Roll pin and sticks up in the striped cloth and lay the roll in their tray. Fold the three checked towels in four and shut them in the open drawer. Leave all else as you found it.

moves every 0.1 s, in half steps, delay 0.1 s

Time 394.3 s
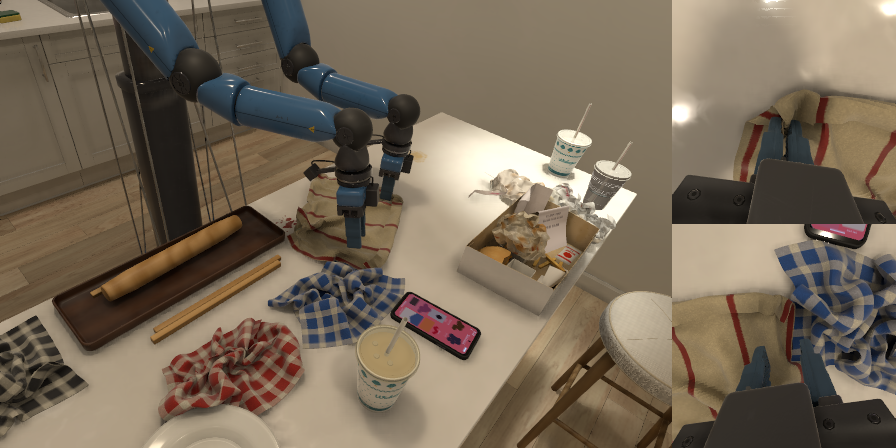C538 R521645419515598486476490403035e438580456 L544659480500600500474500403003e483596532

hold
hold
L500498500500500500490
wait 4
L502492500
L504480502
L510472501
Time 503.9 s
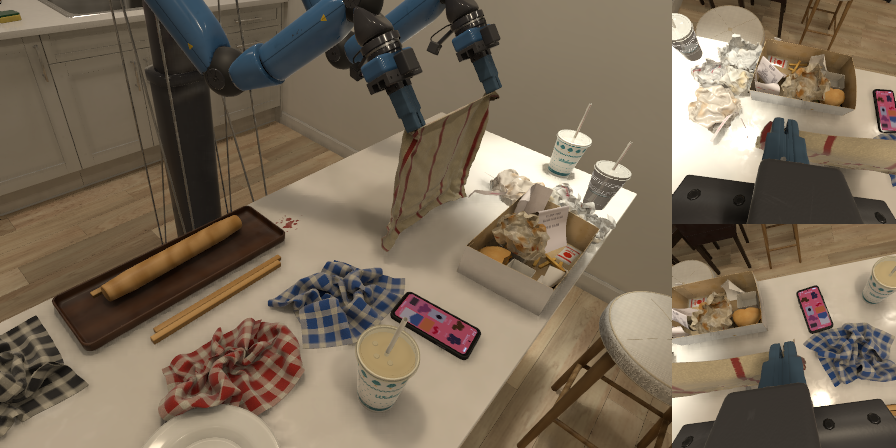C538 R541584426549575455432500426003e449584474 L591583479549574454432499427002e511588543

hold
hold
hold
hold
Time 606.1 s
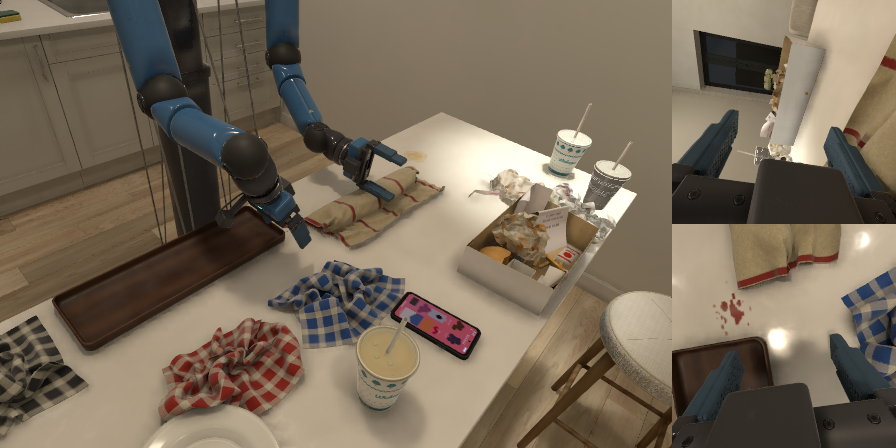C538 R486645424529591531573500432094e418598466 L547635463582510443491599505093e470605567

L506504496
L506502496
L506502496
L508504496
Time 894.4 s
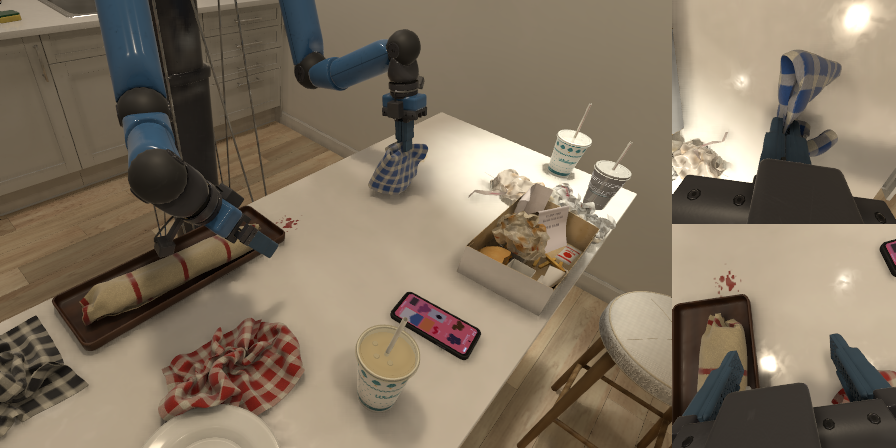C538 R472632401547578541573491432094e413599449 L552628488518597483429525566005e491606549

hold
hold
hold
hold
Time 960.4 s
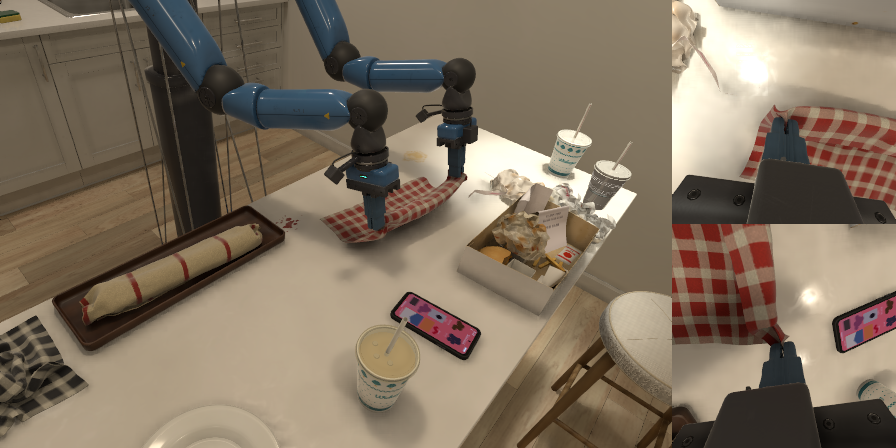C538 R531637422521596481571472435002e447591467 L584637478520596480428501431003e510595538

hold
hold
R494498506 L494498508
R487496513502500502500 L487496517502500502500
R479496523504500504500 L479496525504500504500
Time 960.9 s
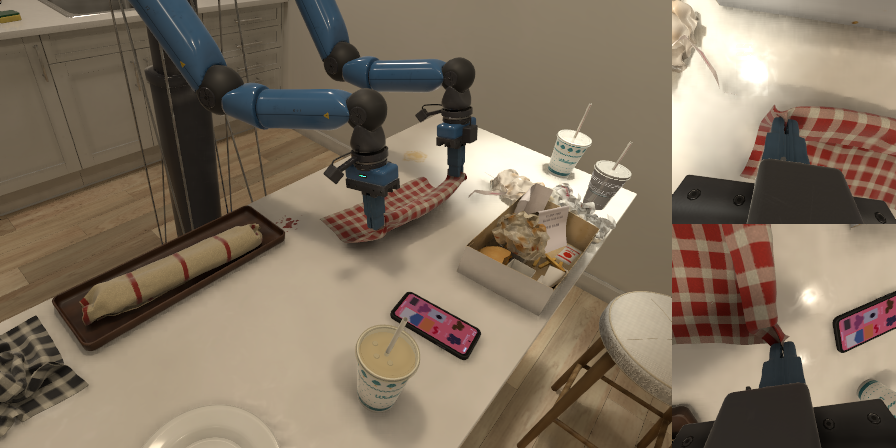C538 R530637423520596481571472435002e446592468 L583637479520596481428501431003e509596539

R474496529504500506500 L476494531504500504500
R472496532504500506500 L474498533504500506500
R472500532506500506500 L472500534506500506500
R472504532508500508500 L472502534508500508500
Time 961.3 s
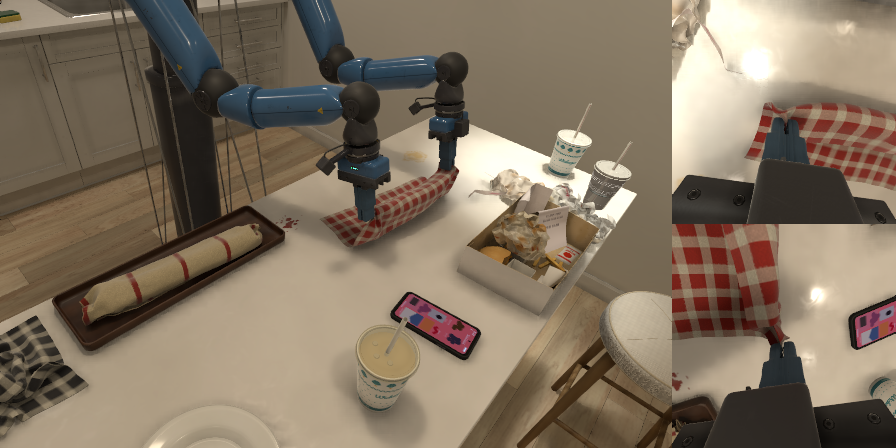C538 R524636429517597485572477434002e443595470 L578636486516597484428500431003e506599542

R472506532509500512500 L474506533511500509500
R474510531511500511500 L474512533511500511500
R474514531511500511500 L474516531511500511500
R477514527509500510500 L479514525509500510500
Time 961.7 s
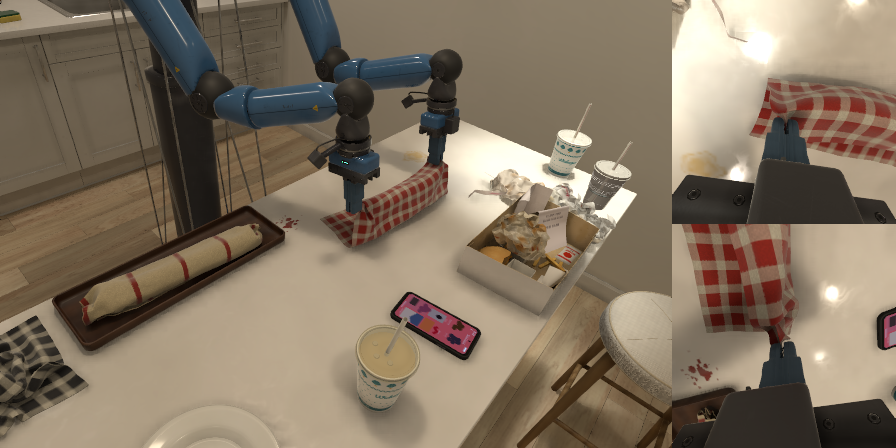C538 R518638436510599492573487433002e441597472 L572638493509599491428500431003e504601544

R485510519506500506500 L485510519506500506500
R493506510
R498502502500500502500 L498500502
hold
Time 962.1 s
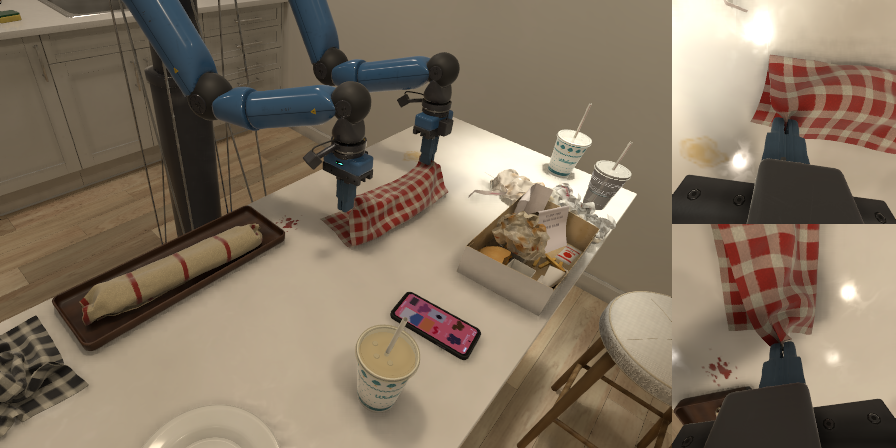C538 R515640439506600495574492433002e440598473 L569640496506600494428500431003e503601545

R500498500
hold
hold
hold
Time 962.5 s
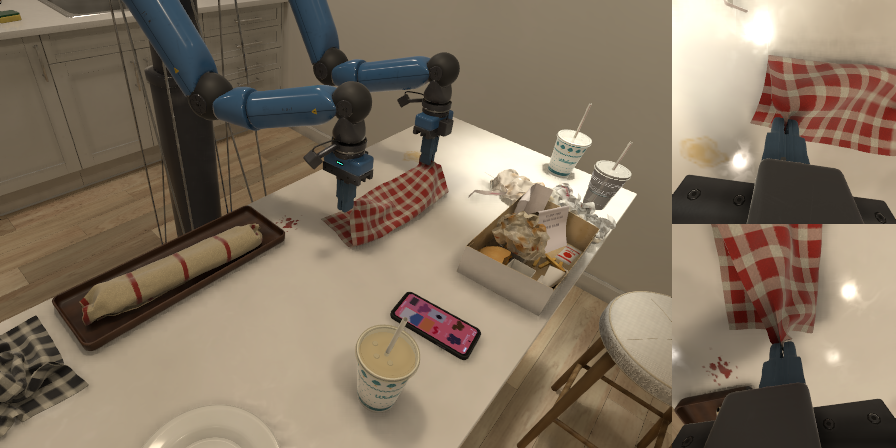C538 R515640439505600495574493433002e440598473 L569640496506600494428500431003e503601545

R492506506502500500500 L498508504500502502500
R487512513502502500500 L498516508
R481520517502506502500 L501524512502502502500
R477524523502508504500 L501530514504504502500
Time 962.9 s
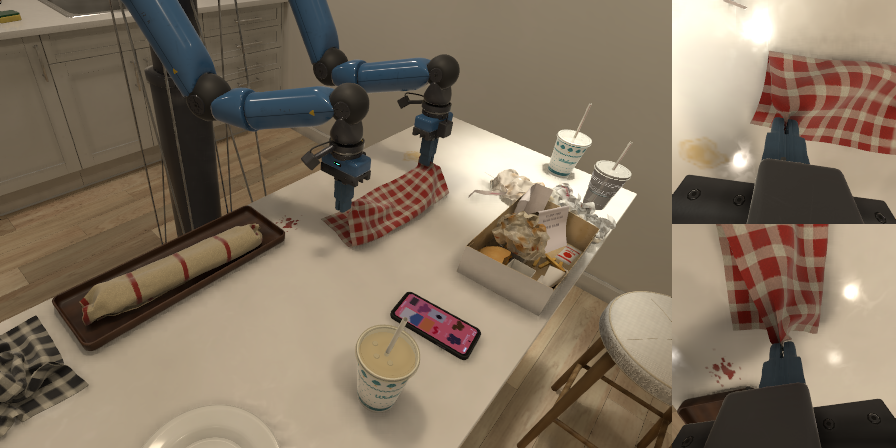C538 R514641441505600496573493432002e439599474 L569642497505600495427500431003e503601546

R477526521502506504500 L499530514
R479526517502506502500 L499528512502504502500
R485526515502506500500 L498526508
R487526513502504502500 L500524506502502502500
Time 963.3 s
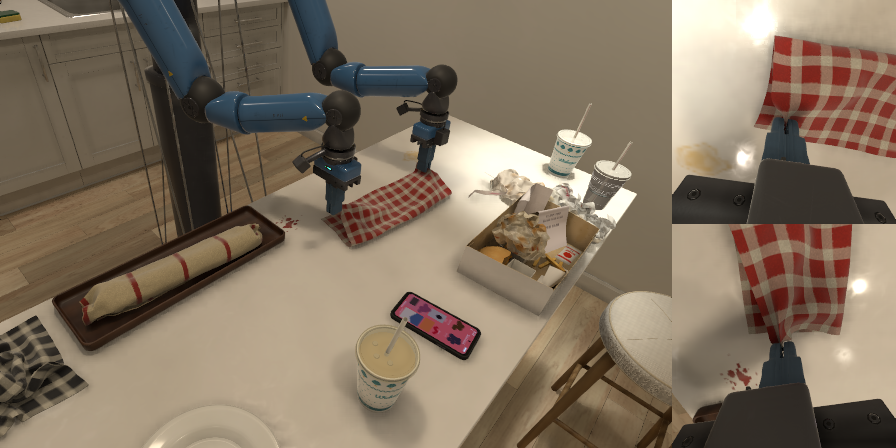C538 R509648445503600497569496428002e434602477 L569649500502600497425500434003e503602547

R489526511502502502500 L500524506
R490526509502502500500 L502522504502502502500
R490524509500502500500 L500522504
R492522506500502502500 L500518504
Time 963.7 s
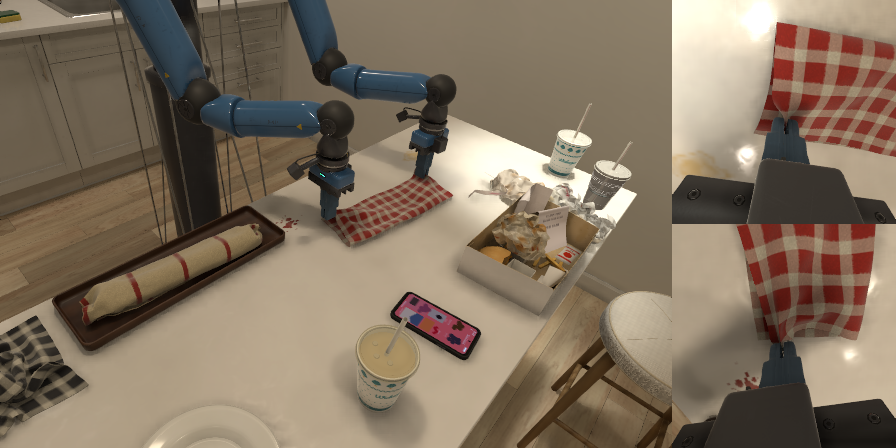C538 R507653447502600498568497427002e431604478 L570654501501600498424500435003e503602547

R496518504 L498514502502500502500
R498514502500502500500 L500508500
L500504500
hold
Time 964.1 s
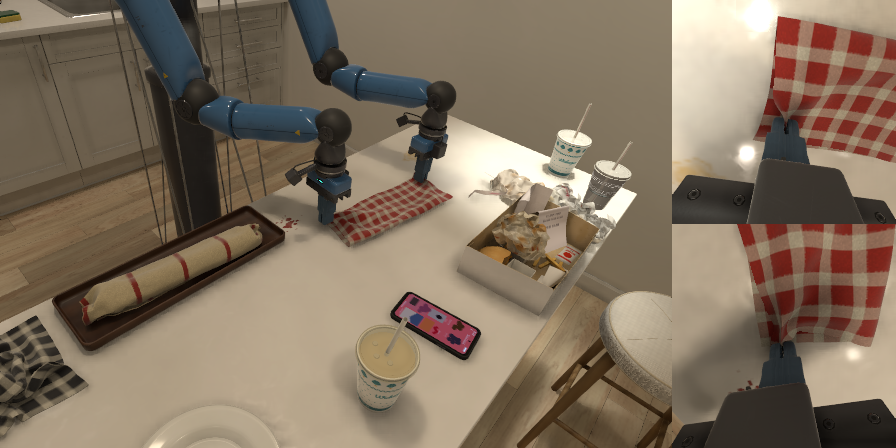C538 R506657448501600498567498426002e431604478 L569657502500600499424500435003e503602547

hold
hold
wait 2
R500500498
hold
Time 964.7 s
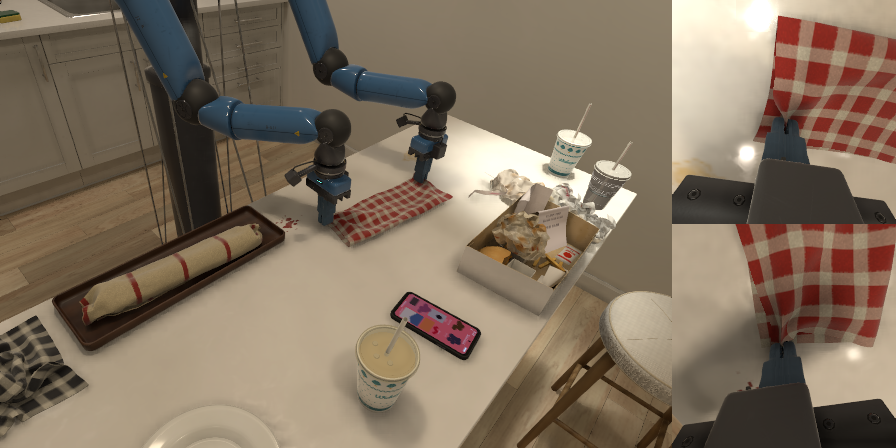C538 R506657448502600498567498426002e431604478 L569657502500600499424500435003e503602547

hold
hold
R498498500500500500526 L500500500500500500525
hold
R500500500
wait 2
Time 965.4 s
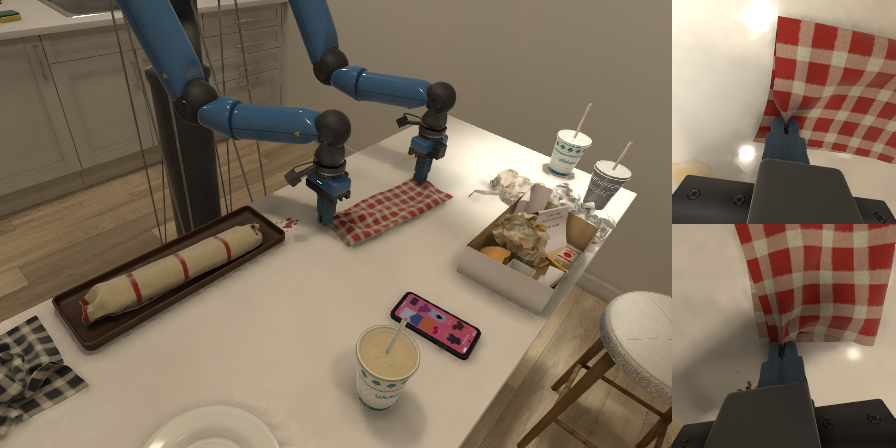C538 R506657448502600498567498426019e431604478 L569658502500600499424500435017e503602547

hold
hold
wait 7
R500480500 L500480500
R500460500502500500529 L500460500500500500508
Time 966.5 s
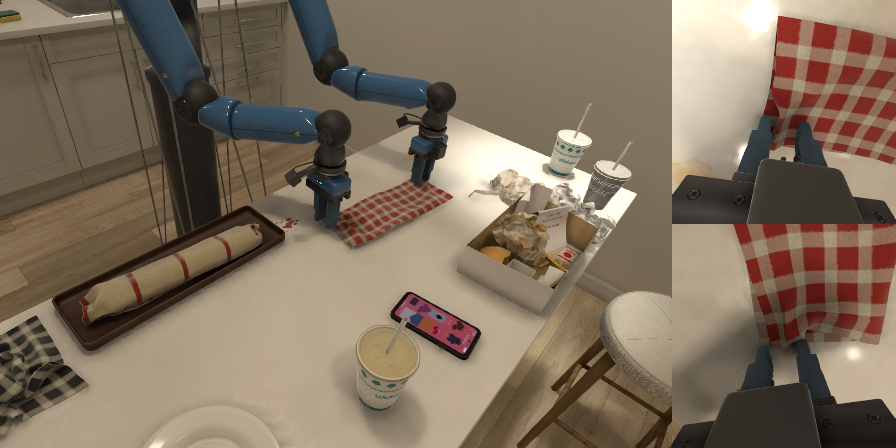C538 R506657448502600498567498426028e431604478 L569658502500600499424500435028e503602547

R498448500502500498500 L498448500
R496446496504500496500 L496444498498502498500
R487456483508498492500 L485450487496502496500
R474466465511496487500 L473458473496500496500
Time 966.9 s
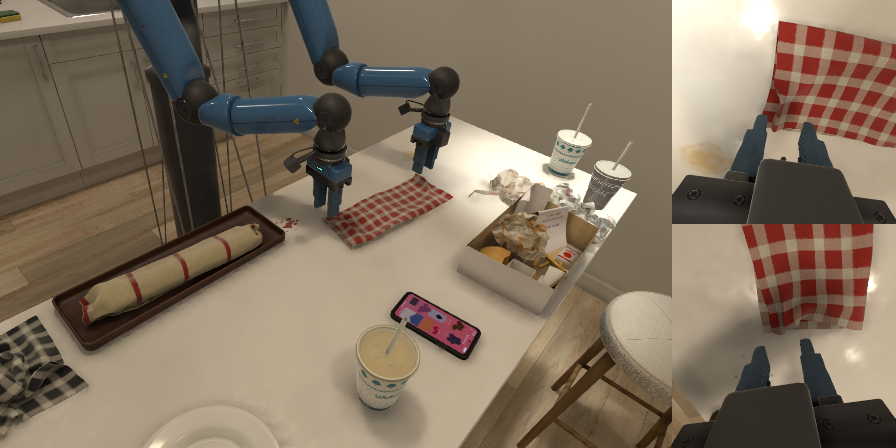C538 R505646447504600501567498426049e430604477 L569646501501600498424500435036e503602547

R461472448513496485500 L460464460498500496500
R452476434513496483500 L449468451496502496500
R448480427513496483500 L443476443496502496500
R448482429513496485537 L441482441496502496500
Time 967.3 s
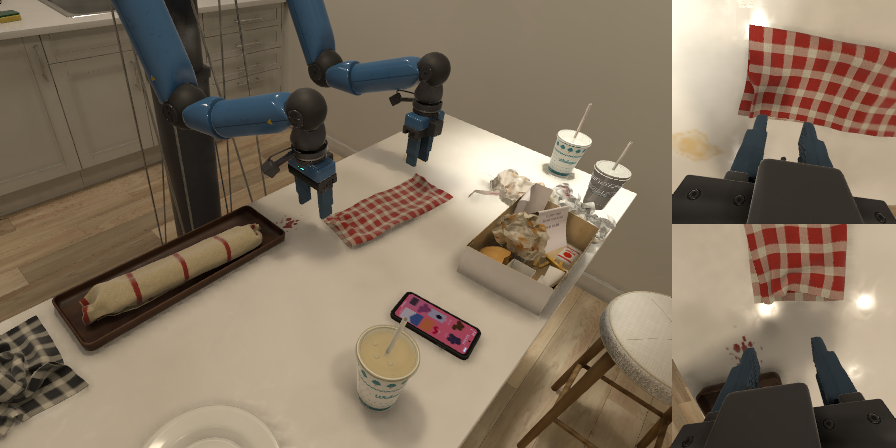C538 R497640435516598511569497428057e423605471 L559638492505600495423500436036e498603544

R454484436513496485500 L443486443496502496500
R463486446511498485500 L445492447496500496500
R469486454511498487500 L447498449498500498500
R474486459509498487500 L447500451500502500500
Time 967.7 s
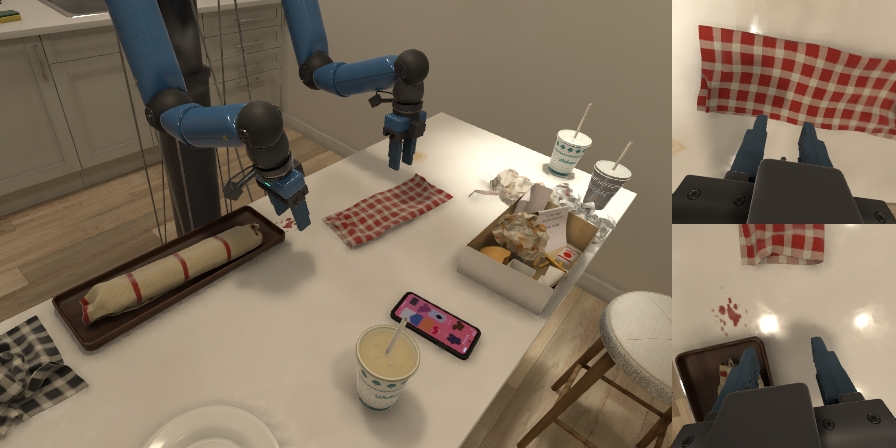C538 R487637421527594521570496429061e419605464 L547636479508599492423501436036e493604540

R474488461509498487500 L447500451
R474488461509498489500 L447500451498502500500
R476488463509498489500 L445498449
R480488465509498487500 L445500447500502500500
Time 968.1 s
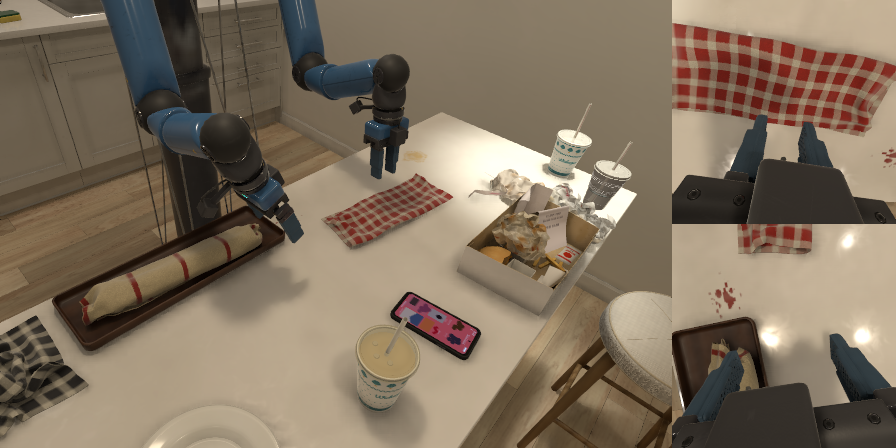C538 R482634414534590527571495430094e417604460 L537636470508599492422501437036e490603537

R480488467509496487500 L445500447
R482492471509496487500 L443502447
R484492473509498487500 L441502445500502500500
R485494475509498487500 L443502447
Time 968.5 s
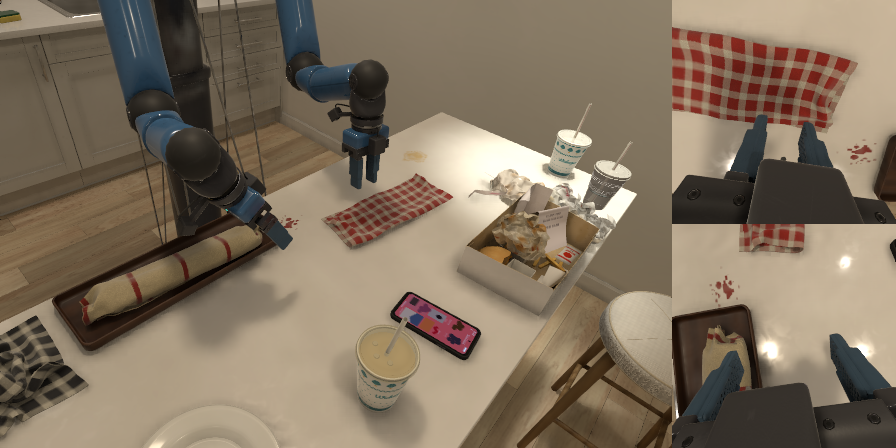C538 R477632406542583536572493431094e415601452 L523636456508599492422502438036e486600529

R489496483508498492500 L454502456
R493496488506500494500 L466502470498502502500
L483500485
hold
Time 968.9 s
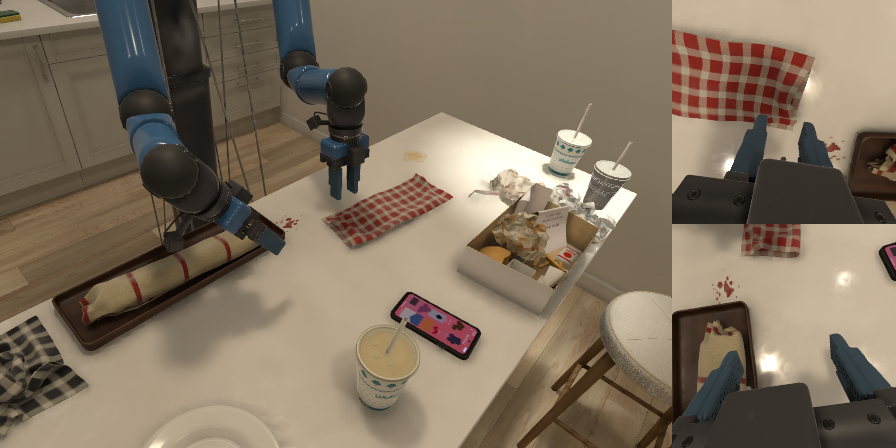C538 R475631402547578540572492431094e414599449 L514637447508599492421501439036e483599525

L500500502500500500500
hold
R500500500 L500502500500500500506
L504512492502500500500
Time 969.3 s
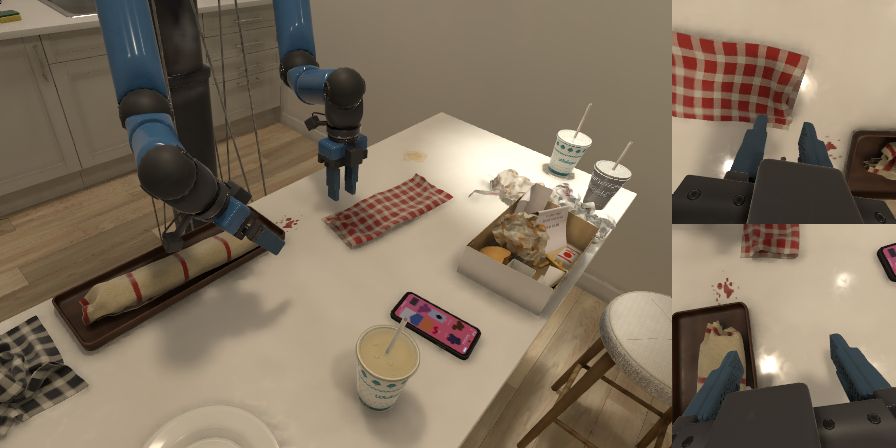C538 R475631402547578540572492431094e414599449 L514637448508599492421501439036e483598525

L505528484504502500500
L509542477506504502500
L511550475508504502500
L509550481508502502500
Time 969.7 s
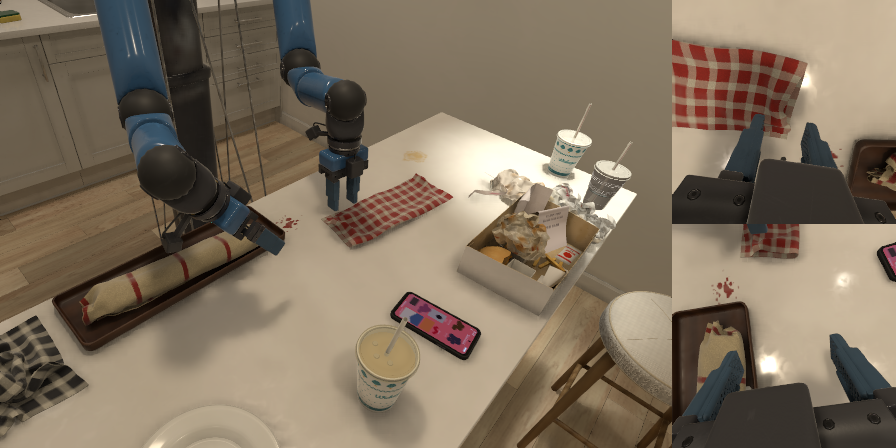C538 R475631402547578540572492431094e414599449 L515644444507600496420503440042e485595520

L503548490506502502500
L500544496
L498538500502502500500
L500526500
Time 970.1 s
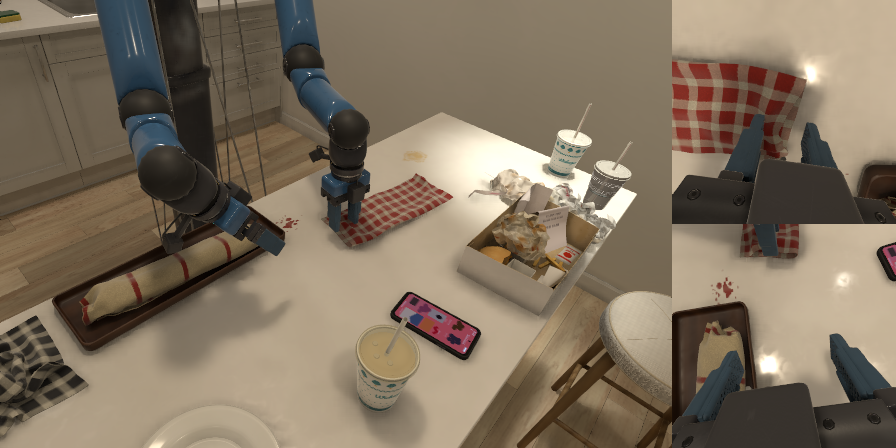C538 R475631402547578540572492431094e414599449 L516655441506600500419505442042e486592516

L500518500500500500500
hold
hold
L500500500
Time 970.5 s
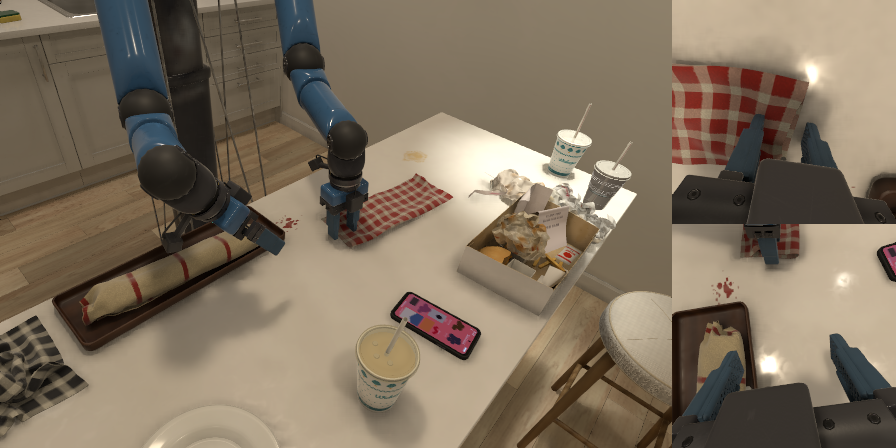C538 R475631402547578540572492431094e414599449 L516658441506600501419505442042e486592516

hold
hold
L500502500
L500506500
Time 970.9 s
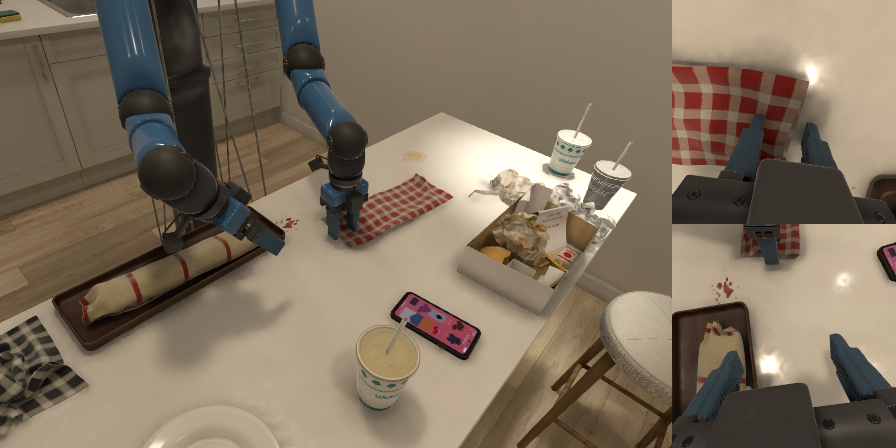C538 R475631402547578540572492431094e414599449 L516659441506600501419505442042e486591516

L500508502
L500508502
L500510502
L500510502500500500495
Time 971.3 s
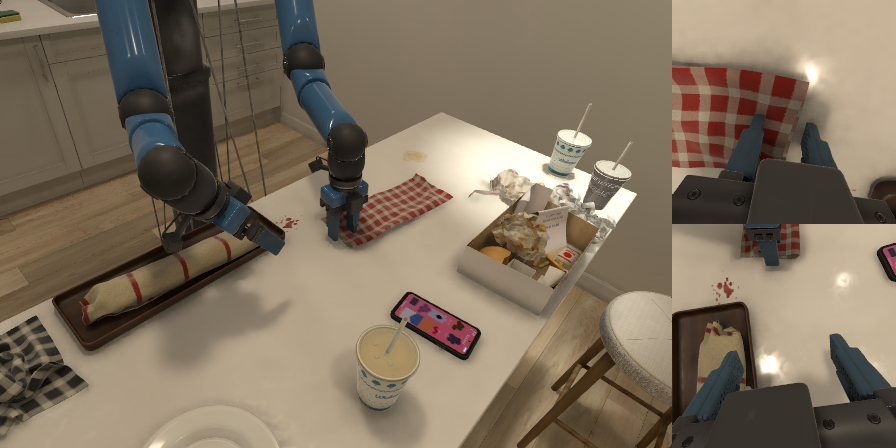C538 R475631402547578540572492431094e414599449 L516659441506600500419505442041e487591516

hold
L500508502502500500500
L500508502502500500505
L502508504502500498490
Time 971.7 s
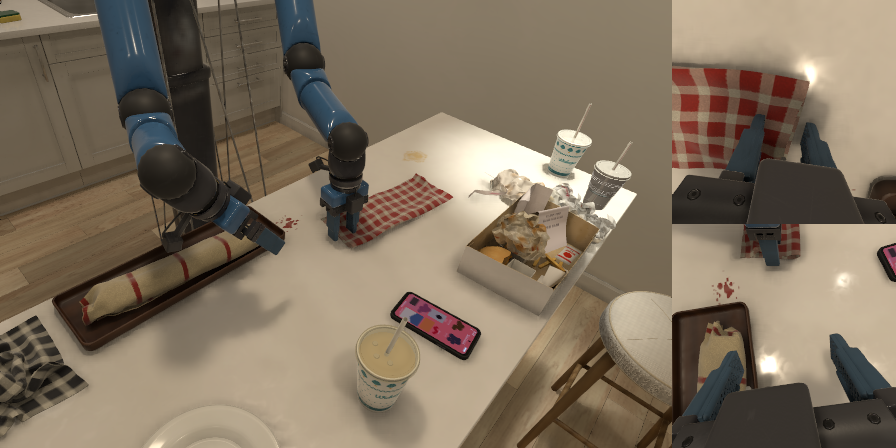C538 R475631402547578540572492431094e414599449 L516659441505600500419504442037e487591516

L504508504500500498493
L506508506500500500494
L508510508
L508508508502500500492
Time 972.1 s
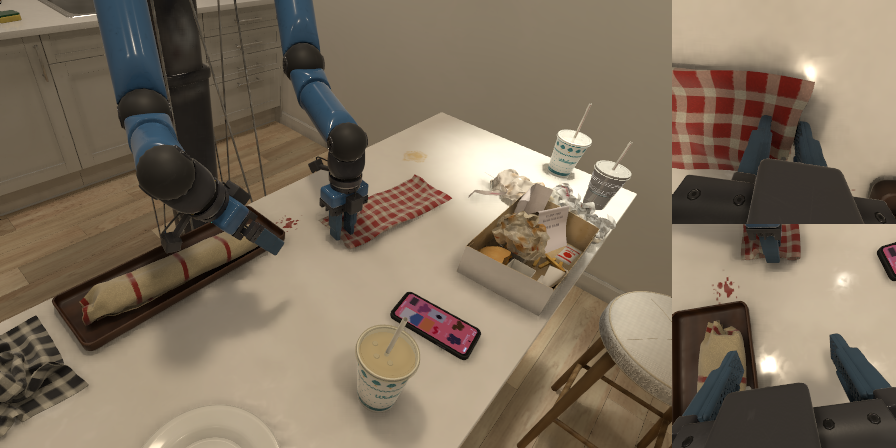C538 R475631402547578540572492431094e414599449 L516659441505600500419504442029e487591516

L506508508502500500493
L504510506500498500492
L504510506
L504508506500500500495
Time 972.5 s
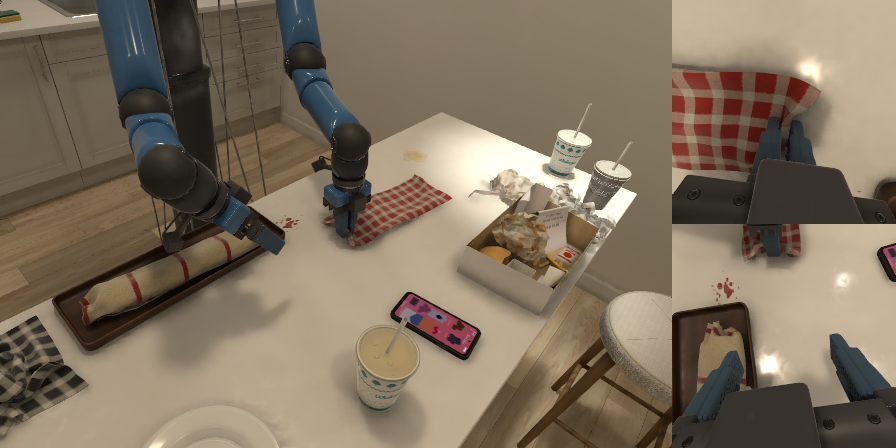C538 R475631402547578540572492431094e414599449 L518659442505600501419505442012e487591516

L504508508
L506510508
L506510508
L506508508500500500496
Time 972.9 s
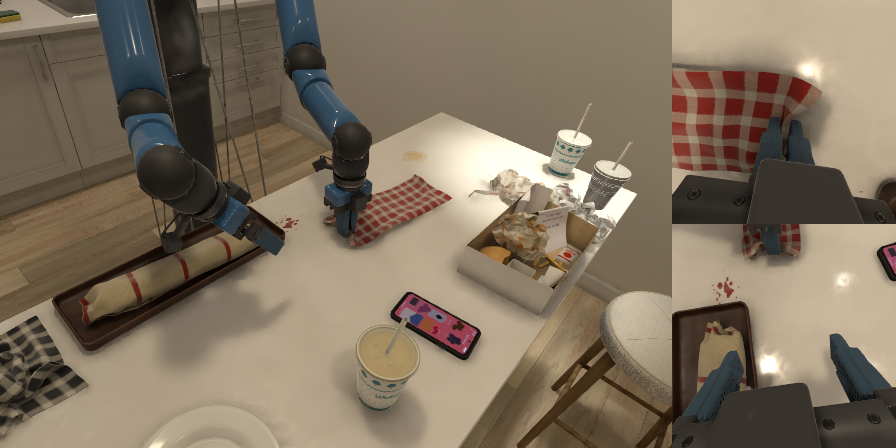C538 R475631402547578540572492431094e414599449 L518659443505600501419505442010e488592517

hold
L504508506
L504508506
hold
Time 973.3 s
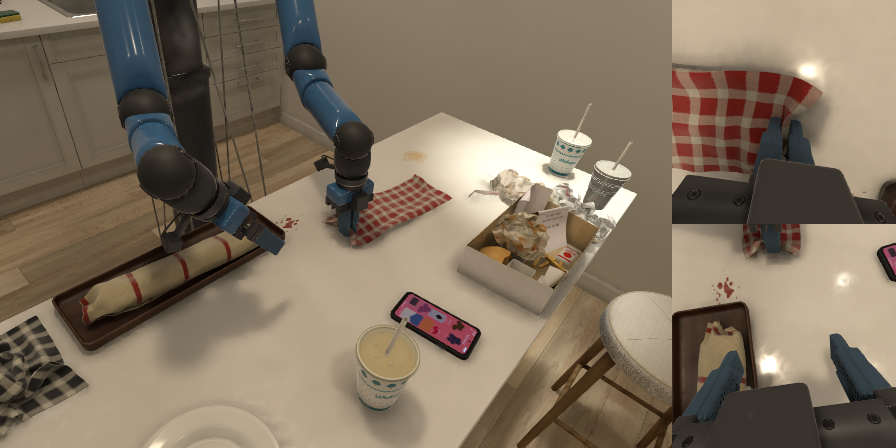C538 R475631402547578540572492431094e414599449 L519659443505600500419504442010e488592517

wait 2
L502500500
L502494504500500500500
L502486506498500498500
L505470510496500498500
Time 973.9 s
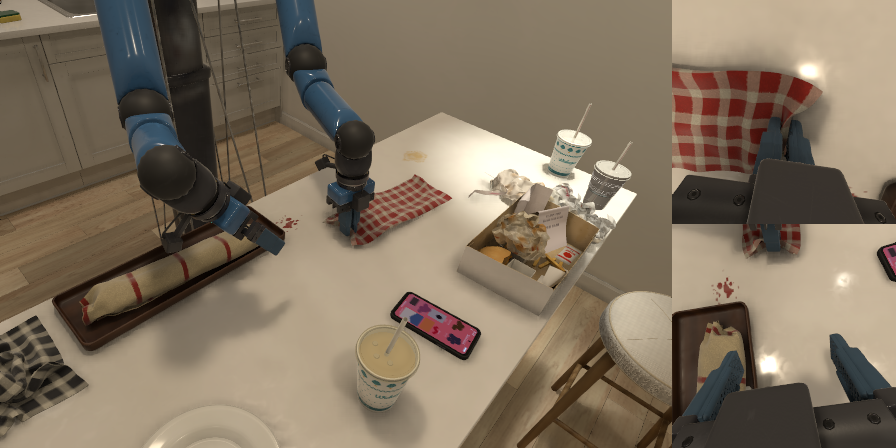C538 R476631402547578540572492431094e414599449 L520659444505600500419505442010e487593519

L507458514494500498500
L509454514494500498500
L513456515494500498500
L517458515492500498500
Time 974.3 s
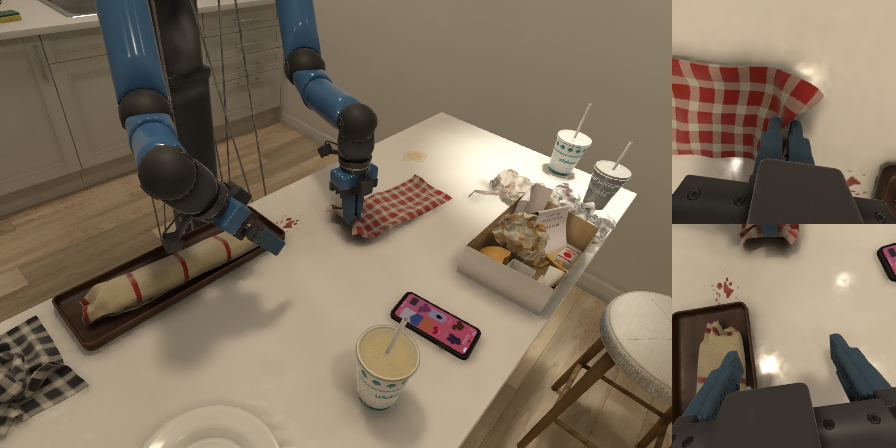C538 R475631402547578540572492431094e414599449 L521650447507600495419503442010e487597524

L519464517492500500500
L523464519492498500500
L523466521492498498500
L521472519494500498500
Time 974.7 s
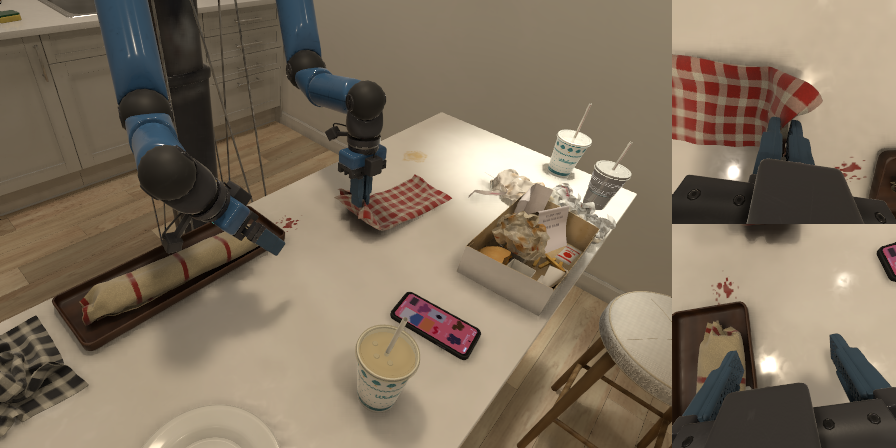C538 R475631402547578540572492431094e414599449 L526641451507599489419499441010e488599528

L517480515494500500500
hold
hold
L500500500
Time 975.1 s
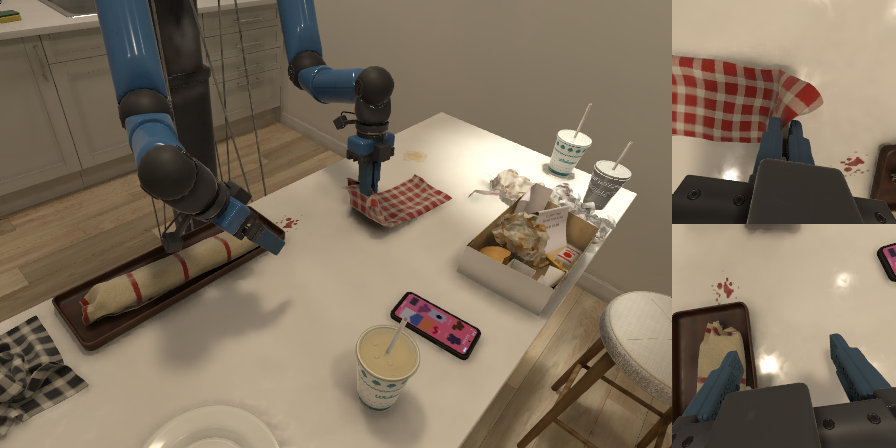C538 R475631402547578540572492431094e414599449 L529638453508599485419497441010e489600530

L500498500
hold
hold
L506492508498500500500
L517484515496500500500
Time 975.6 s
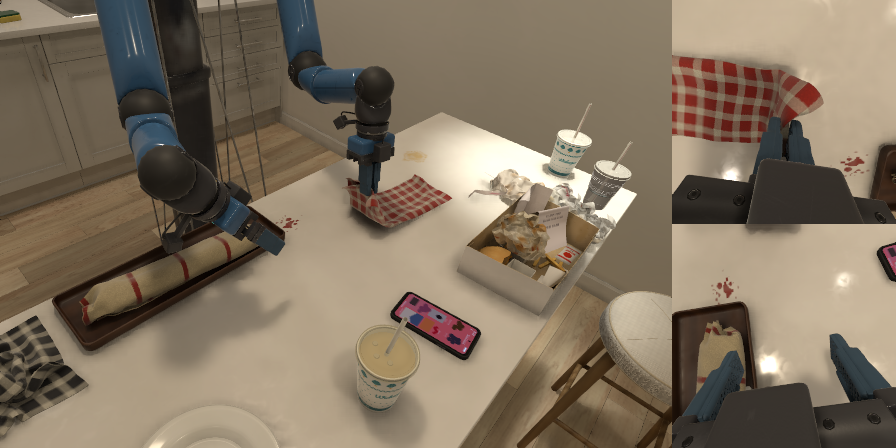C538 R475631402547578540572492431094e414599449 L529638453508599485419498441010e489600531

L525478523492500502500
L534474528490500503500
L536474532490500503500
L536478532490500503500
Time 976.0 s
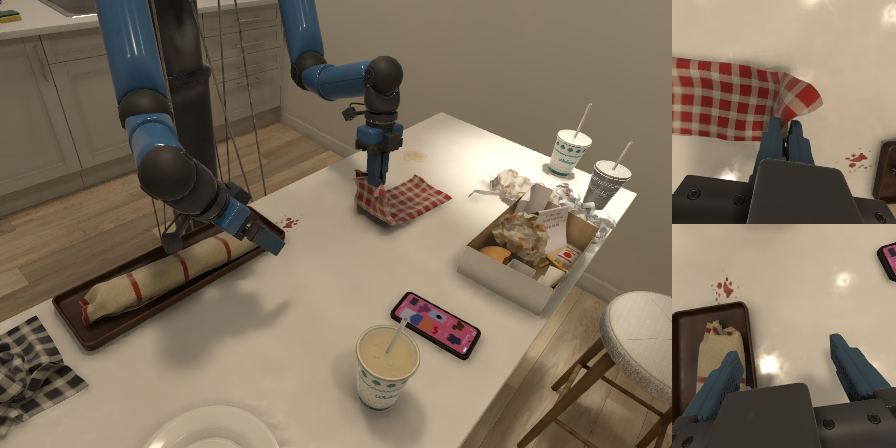C538 R475631402547578540572492431094e414599449 L535632459506598479419493441010e491602535

L536482530488500503500
L536486530488500503500
L536490532490500503500
L538494532490500503500
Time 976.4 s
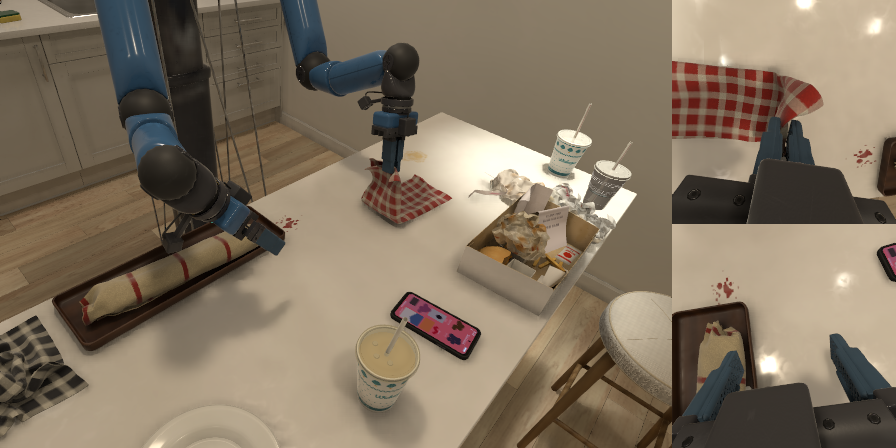C538 R475631402547578540572492431094e414599449 L543629465504596471420486442010e494603540

L538498532490500507500
L536504532493500512500
L536508532493502514500
L536512532493502514500
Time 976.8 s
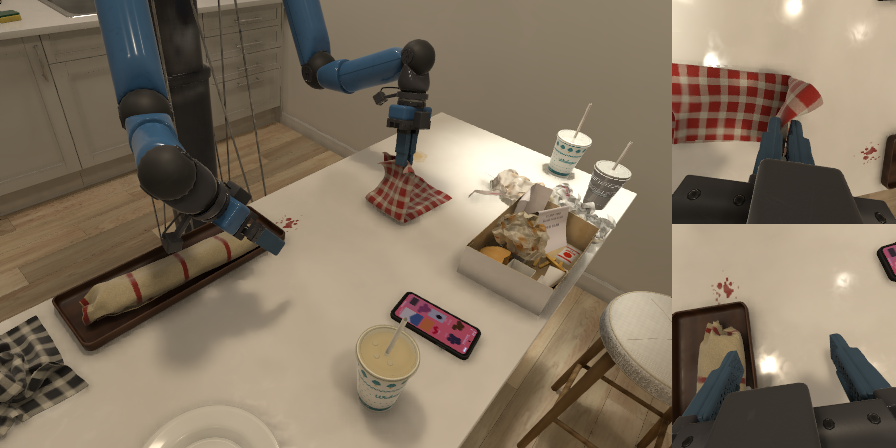C538 R475631402547578540572492431094e414599449 L551629473498593465421477444010e498603544

L536516532493502514500
L536518530493502514500
L536518530493500514500
L534518528493500514500
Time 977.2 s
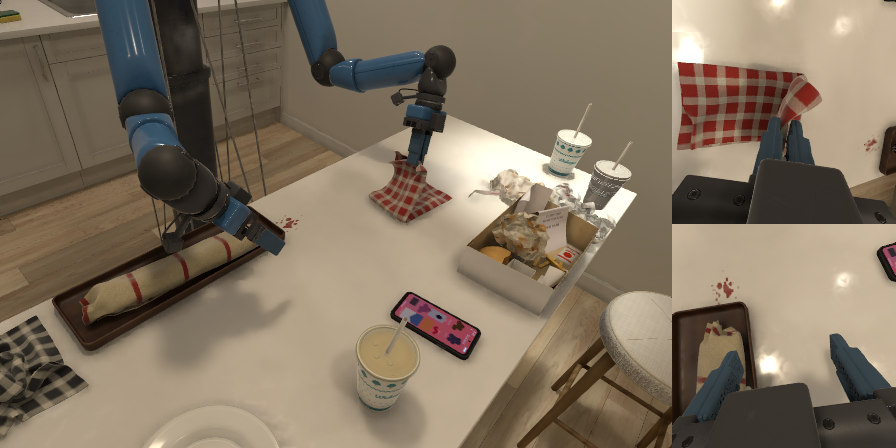C538 R475631402547578540572492431094e414599449 L559633479487590459423464447010e504601547

L532524528495502514500
L529528526495502514500
L529532524497502514500
L527536525497500516500
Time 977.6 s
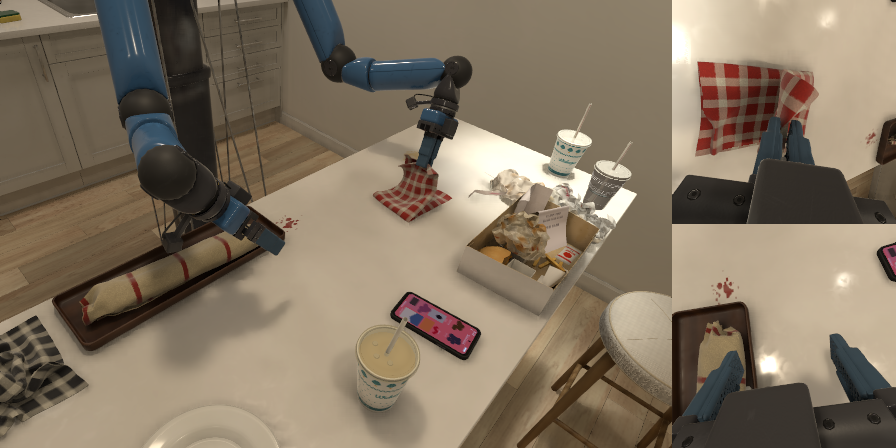C538 R475631402547578540572492431094e414599449 L566639485476586456427453449010e511598549

L525536523497500516500
L523536521497502514500
L519534517499502510500
L517532515498500508500
